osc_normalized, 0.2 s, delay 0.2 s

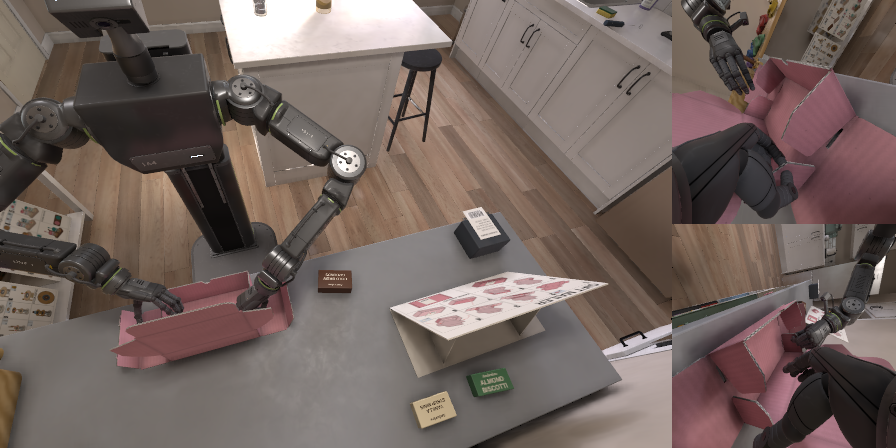R 462 -112 910, 65 -1 -76, 1 100 0, 80, tips 13 -6 104, 17 84 106, 3 88 105, -11 88 102, -23 83 88. L 507 105 857, 35 -1 -94, 2 100 -1, 0, tips 15 -30 90, 16 -42 91, 5 -38 53, -9 -36 47, -18 -35 43. Base. Camera 787 193 1689, -50 22 -84, 30 95 7

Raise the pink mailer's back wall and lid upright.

[0.016, -0.014, -0.059, -0.005, -0.060, 0.000, -0.24, 0.000, -0.009, -0.002, 0.000, -0.017, -0.001, 0.000, -0.023, 0.000, 0.000, -0.022, 0.000, 0.000, 0.000, 0.000, 0.000, 0.000, 0.000, 0.000, 0.000, 0.000, 1.00, 0.000, 0.000, 0.000, 0.000, 0.000, 0.000, 0.000, 0.000, 0.000, 0.000, 0.000, 0.000, 0.000, 0.000, 0.000, 0.000, 0.000, 0.000]
